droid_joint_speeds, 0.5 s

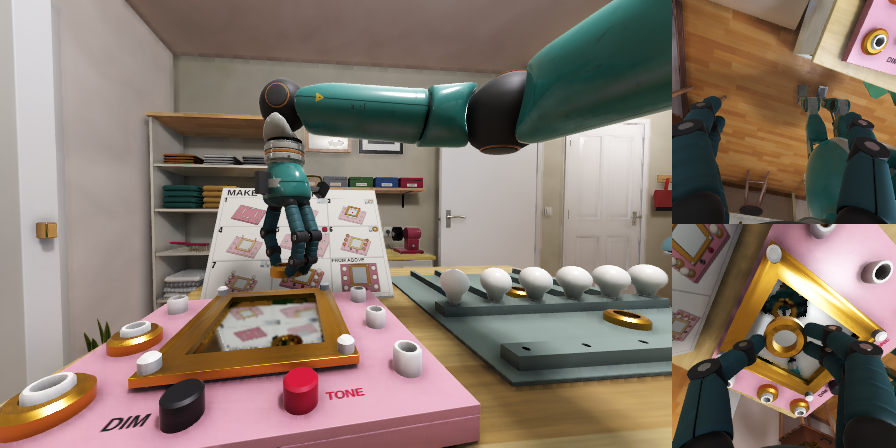R joints 109 46 -68 88 -86 97 40, 532 -75 108, 0 0 -100, -90 -43 0, 40, tips 0 -29 145, 12 29 146, -12 28 146. L joints 27 120 22 127 -52 91 -40, 320 301 218, 0 0 -100, 0 -100 0, 126, tips 0 75 145, 12 -74 147, -12 -74 147. Torso joints 415. Base. Head -20 2. Camera 186 -31 176, 94 -34 -3, -34 -94 0

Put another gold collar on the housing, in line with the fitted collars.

[0.20, -0.75, -0.10, -0.99, -0.10, -0.05, -0.19, 0.80, 0.000, 0.000, 0.000, 0.000, 0.000, 0.000, 0.000, 0.000, 0.000, 0.00, 0.00, 0.00, 0.00, 0.00, 0.00, 0.00, 0.00, 0.000, 0.000, 0.000, 0.000, 0.000, 0.000, 0.000, 0.000, 0.000, 0.000, 0.000, 0.000, 0.000, 0.00, 0.00]
